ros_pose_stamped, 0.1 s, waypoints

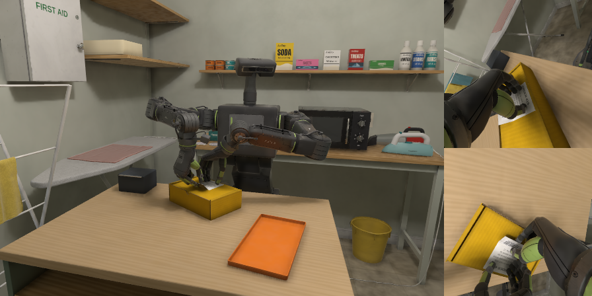R 502 -96 92, -54 31 -78, 62 -48 -62, 2, tips 15 33 124, 16 55 126, 6 44 65, -10 42 57, -22 42 52. L 436 -60 86, 15 -9 -98, 44 90 -2, 34, tips 15 -22 124, 21 -71 125, 4 -71 125, -13 -72 122, -28 -73 109. Base. Camera 1465 253 445, -94 -25 -21, -26 96 1
right_pose: {position: {x: 0.5018, y: -0.0963, z: 0.0920}, orientation: {x: -0.842, y: -0.427, z: 0.178, w: 0.277}}
right_gripper: {position: 0.0017}
right_thumb: {thumb_x: 0.0154, thumb_y: 0.0326, thumb_z: 0.1245}
right_index: {index_x: 0.0162, index_y: 0.0546, index_z: 0.1265}
right_middle: {middle_x: 0.0060, middle_y: 0.0440, middle_z: 0.0647}
right_ring: {ring_x: -0.0103, ring_y: 0.0423, ring_z: 0.0569}
right_little: {little_x: -0.0217, little_y: 0.0415, little_z: 0.0522}
left_pose: {position: {x: 0.4364, y: -0.0603, z: 0.0862}, orientation: {x: 0.223, y: 0.971, z: -0.028, w: 0.084}}
left_gripper: {position: 0.0336}
left_thumb: {thumb_x: 0.0146, thumb_y: -0.0224, thumb_z: 0.1244}
left_index: {index_x: 0.0212, index_y: -0.0711, index_z: 0.1252}
left_middle: {middle_x: 0.0042, middle_y: -0.0709, middle_z: 0.1250}
left_ring: {ring_x: -0.0126, ring_y: -0.0719, ring_z: 0.1216}
left_little: {little_x: -0.0278, little_y: -0.0735, little_z: 0.1094}
base: {forward: 0.0000, left: 0.0000, turn_left: 0.000}

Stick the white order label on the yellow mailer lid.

right_pose: {position: {x: 0.5123, y: -0.1029, z: 0.0955}, orientation: {x: -0.844, y: -0.426, z: 0.179, w: 0.273}}
right_gripper: {position: 0.0077}
right_thumb: {thumb_x: 0.0154, thumb_y: 0.0336, thumb_z: 0.1244}
right_index: {index_x: 0.0146, index_y: 0.0692, index_z: 0.1236}
right_middle: {middle_x: 0.0060, middle_y: 0.0443, middle_z: 0.0697}
right_ring: {ring_x: -0.0102, ring_y: 0.0403, ring_z: 0.0621}
right_little: {little_x: -0.0217, little_y: 0.0405, little_z: 0.0562}
left_pose: {position: {x: 0.4359, y: -0.0594, z: 0.0821}, orientation: {x: 0.224, y: 0.971, z: -0.024, w: 0.084}}
left_gripper: {position: 0.0347}
left_thumb: {thumb_x: 0.0144, thumb_y: -0.0211, thumb_z: 0.1245}
left_index: {index_x: 0.0210, index_y: -0.0713, index_z: 0.1250}
left_middle: {middle_x: 0.0042, middle_y: -0.0711, middle_z: 0.1251}
left_little: {little_x: -0.0277, little_y: -0.0733, little_z: 0.1094}
base: {forward: 0.0001, left: -0.0003, turn_left: 0.001}
